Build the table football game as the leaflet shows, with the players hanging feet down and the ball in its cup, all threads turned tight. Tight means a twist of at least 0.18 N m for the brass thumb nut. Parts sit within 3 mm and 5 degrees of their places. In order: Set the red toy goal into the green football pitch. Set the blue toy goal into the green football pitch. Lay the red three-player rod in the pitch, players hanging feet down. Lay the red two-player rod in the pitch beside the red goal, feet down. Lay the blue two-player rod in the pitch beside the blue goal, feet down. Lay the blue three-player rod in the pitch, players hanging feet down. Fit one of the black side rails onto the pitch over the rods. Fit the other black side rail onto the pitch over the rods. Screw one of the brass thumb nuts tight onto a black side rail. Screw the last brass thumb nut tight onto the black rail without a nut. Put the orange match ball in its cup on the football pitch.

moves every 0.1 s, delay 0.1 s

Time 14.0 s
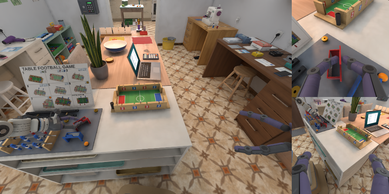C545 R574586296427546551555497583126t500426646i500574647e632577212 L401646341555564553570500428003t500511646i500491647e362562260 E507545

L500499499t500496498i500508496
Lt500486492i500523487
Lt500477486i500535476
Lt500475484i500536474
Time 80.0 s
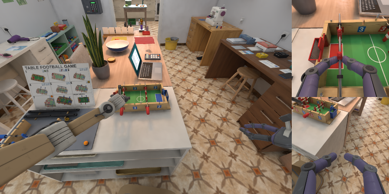C545 R604614312464565567588500547015t500484646i500516646e635569211 L457647390493565576600500509005t500510645i500488645e424594290 E507545

L499506499
L499503499
hold
hold
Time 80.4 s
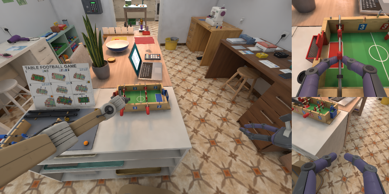C545 R604614313464565567588500547015t500484646i500516646e635569211 L457650390493564576600500509005t500510645i500488645e425594290 E507545

Lt500482491i500529484
Lt500494498i500511496
Lt500501500i500499500
Lt500503500i500497500
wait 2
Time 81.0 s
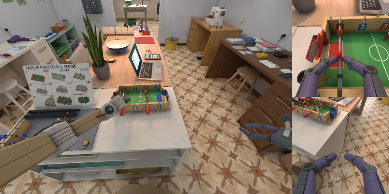C545 R604614313464565567588500547015t500484646i500516646e635569211 L457650390493565576600500509010t500513645i500486646e426594290 E507545

L499497498
L497490496500501499500
L493482492500503499500
L484477482500508500500t500501500e459505488
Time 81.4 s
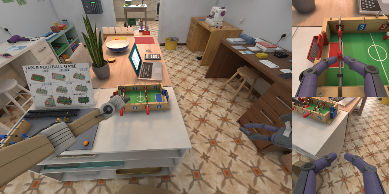C545 R604614312464565567588500547015t500484646i500516646e634569211 L456648389494565576600500508012t500514645i500485646e424594289 E507545

L475474471500512500500e445506478
L469475464500515500500t500502501i500499501e442504470
L466475461500517500500t500503501i500498501
L466475460500518500500e453499464
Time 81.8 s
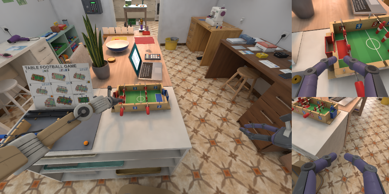C545 R604613312464565567588500547015t500484646i500516646e635569211 L447638377508565576600500490014t500515645i500485646e403597280 E507545

L466476461500518500500
L466476461500518500500
L465477460500518499500
L466477460499518499500
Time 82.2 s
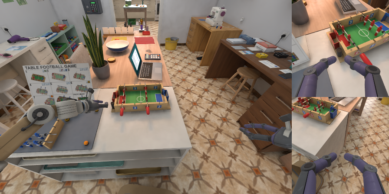C545 R604614313464565567588500547015t500484646i500516646e635569211 L433628360526564572594501465017t500517646i500484646e383593266 E507545

L466476459499518500500
L467477460499517500500
L469478463499516499500
L477482471499514499500
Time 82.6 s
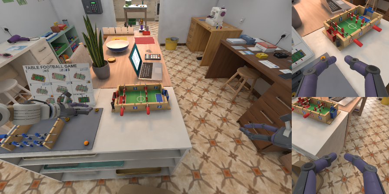C545 R604613313464565567588500547015t500484646i500516646e635569211 L420618344543564564583501444017t500517646i500483646e365575253 E507545

L484486478500511500500e488471484
L491492488500506500500e494485491
L496496495
hold
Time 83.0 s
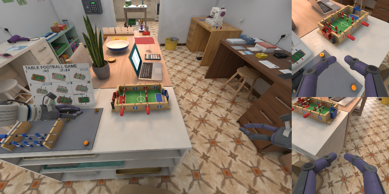C545 R604614313464565567588500547015t500484646i500516646e635569212 L415614336551564557575500433017t500517646i500483646e359563245 E507545

hold
hold
B500505505
B501514514
B502524524
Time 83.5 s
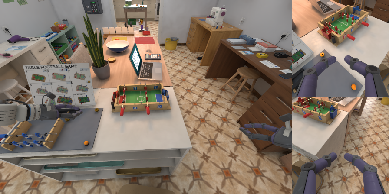C545 R604614313464565567588500547015t500484646i500516646e635569212 L414614336551564557575500433017t500517646i500483646e358562245 E507545

B502534534
B502542543
B503550551
B503557558
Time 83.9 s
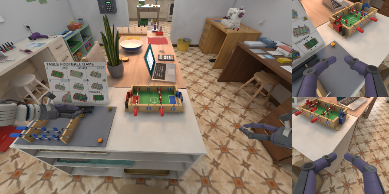C545 R603613313464565567588500547015t500484646i500516646e635569211 L414614336551564557575500434017t500517646i500483646e358562245 E507545

L499499499 B503562562
B502566567
B502570571
B502570571
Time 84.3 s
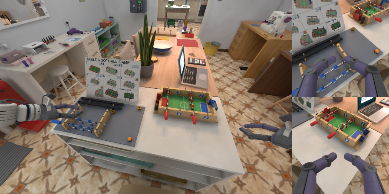C545 R604614313464565567588501547015t500484646i500516646e634569211 L414614336551564557575500434017t500517646i500483646e358562245 E507545

B502569570
B502567569
B502563564
B502559560
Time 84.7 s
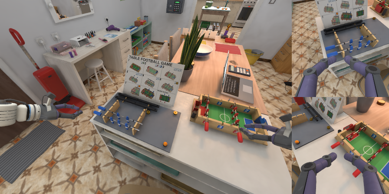C545 R604613312464565567588500547015t500484646i500516646e636569211 L415614336551564557575500433017t500517646i500483646e359562244 E507545

B502552553
B502545546
B502537537
B502527528
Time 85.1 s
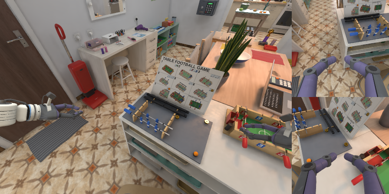C545 R604613313464565567588500547015t500484646i500516646e636569211 L415614336551564557575500433017t500517646i500483646e359562245 E507545

B501517518
B501507507
hold
hold
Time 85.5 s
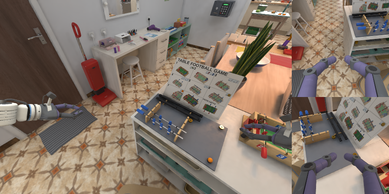C545 R605613313464565567588500547015t500484646i500516646e636569211 L415614336551564557575500433017t500517646i500483646e359562245 E507545

hold
hold
hold
hold
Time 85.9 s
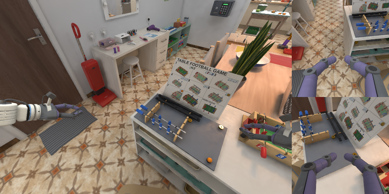C545 R604613313464565567588500547015t500484646i500516646e635569211 L415614336551564557575500433017t500517646i500483646e358562245 E507545

hold
R491501503499499500500t500498500i500502500
R481504508499497499500
R470507514498496498500
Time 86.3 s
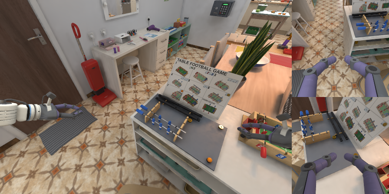C545 R601614314463565566588501548017t500483646i500516646e635569213 L415614336551564557575500434017t500517646i500483646e358562245 E507545

R462510518497495498500
R456511521497494498500
R454512521497493498500
R450512522496492498500
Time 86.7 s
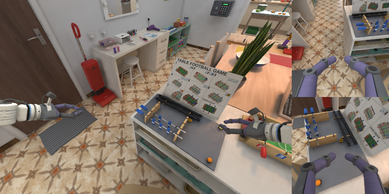C545 R585619322461569561584500554019t500482646i500518646e633575227 L415614336551564557575500434017t500517646i500483646e358562245 E507545

R450511523496492497500
R452511523497493497500
R453512522497494497500
R452512522497494497500
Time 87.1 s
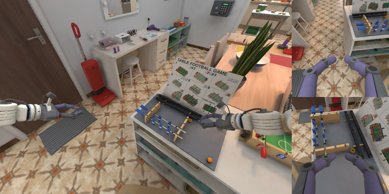C545 R564625331457574552577500563019t500482646i500518646e622585247 L415614336551564557575500434017t500517646i500483646e359562245 E507545

R453511521497493497500
R454512521497493497500
R454512522497493497500
R453512522497494497500
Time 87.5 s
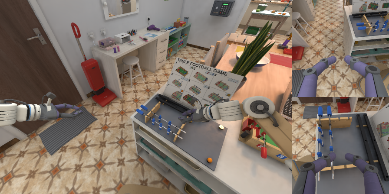C545 R544631341456578544570500571019t500482646i500518646e606587265 L415614336551564557575500434017t500517646i500483646e359562245 E507545

R453512521497494497500
R458511519498494497500
R464510517499495498500
R474509512499497498500
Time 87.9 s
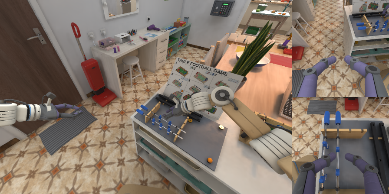C546 R525637349455582536563500578019t500482646i500518646e588584278 L415614336551564557575500434017t500517646i500483646e359562244 E507545

R483508508499498499500
R493505503
R499501500501500500500
hold
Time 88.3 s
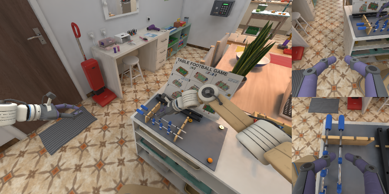C546 R519640353456583534561500579019t500482646i500518646e579581283 L415614336551564557575500434017t500517646i500483646e359562244 E507545

hold
hold
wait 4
R502504498
R502510497
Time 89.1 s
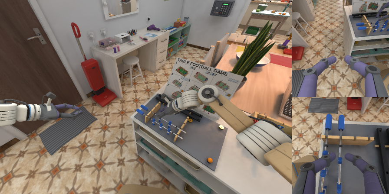C545 R519640353456583534561500579019t500482646i500518646e579581282 L415614336551564557575500434017t500517646i500483646e359562244 E507545

R502514498
R501515498
R500513498
R501510498
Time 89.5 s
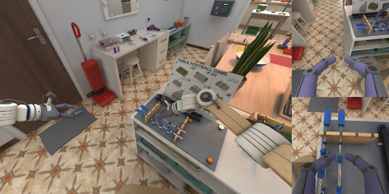C545 R519646352456583534561500579019t500482646i500518646e578583281 L415614336551564557575500434017t500517646i500483646e359562244 E507545

R501506499
hold
hold
Rt500504500i500495500
